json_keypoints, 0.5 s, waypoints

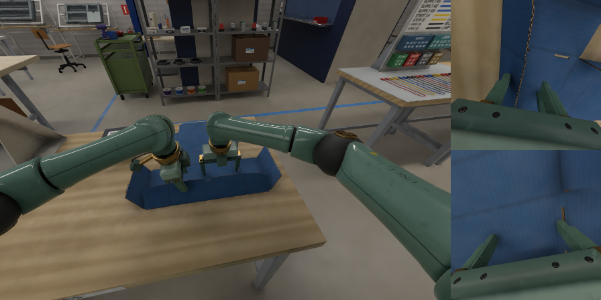R 576 -73 866, 9 0 -100, -1 -100 0, 110. L 521 54 908, 10 -15 -98, 99 -2 10, 57. Base. Head -11 42. Camera 161 -15 1346, 73 -13 -67, -18 -98 0
{"right": {"points": [565.7, -73.3, 985.1, 577.0, -8.4, 865.6, 576.0, -138.3, 865.6]}, "left": {"points": [508.6, 72.2, 1026.4, 558.8, 53.1, 912.4, 482.2, 54.8, 904.4]}, "base": [0.0, 0.0, 0.000], "head": [-0.184, 0.738]}

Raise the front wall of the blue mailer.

{"right": {"points": [565.3, -73.9, 978.7, 575.6, -8.8, 859.2, 575.5, -138.8, 859.1]}, "left": {"points": [439.6, 61.6, 1042.0, 520.1, 53.8, 944.4, 443.5, 55.7, 915.4]}, "head": [-0.182, 0.739]}
